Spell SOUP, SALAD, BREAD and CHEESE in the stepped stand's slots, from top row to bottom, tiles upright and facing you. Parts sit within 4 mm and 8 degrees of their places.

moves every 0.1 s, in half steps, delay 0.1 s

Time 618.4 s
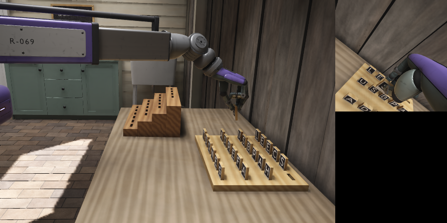C517 R552557466518598496598482504004t515537622i521557622m503555624r491531578l482532570e494511450

R448486594498500494500
R448486592498498492500
R448486592498498492500
R446488594496500494500
R448486594496500494500
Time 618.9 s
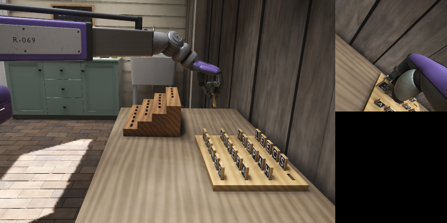C517 R537553494525596493597475505004t515537622i521557622m503555624r491531578l482532570e480511473

R448486594498500494500
R448486592498500494500
R448488592498500494500
R448488592498498496500
R450486592498498496500
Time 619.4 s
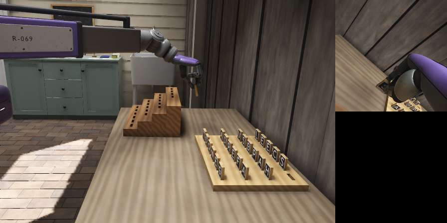C517 R524551517530595491595470506004t515537622i521557622m503555624r491531578l482532570e467510496

R450486592
R450486592500500498500
R450486592500500498500
R450486592
R450490588
